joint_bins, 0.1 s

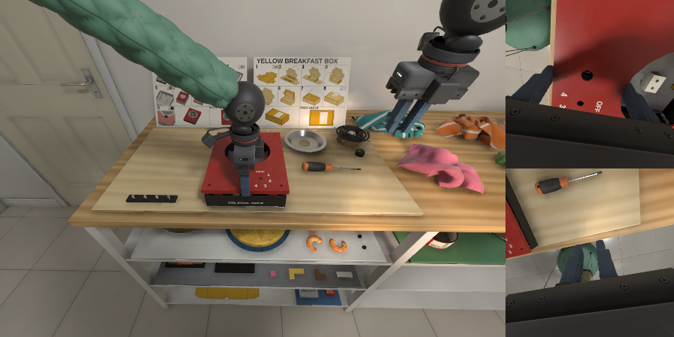R joints 130 69 -104 134 109 -94 65, 528 -302 264, 14 0 -99, 0 -100 0, 21. L joints 134 23 -130 129 115 -53 173, 545 24 94, 0 0 -100, 100 0 0, 100. Torso joints 589. Base. Camera 145 -1 476, 75 1 -66, 2 -100 0

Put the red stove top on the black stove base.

128 128 128 128 128 128 128 48 128 126 125 128 127 131 129 208 129 128 128 128
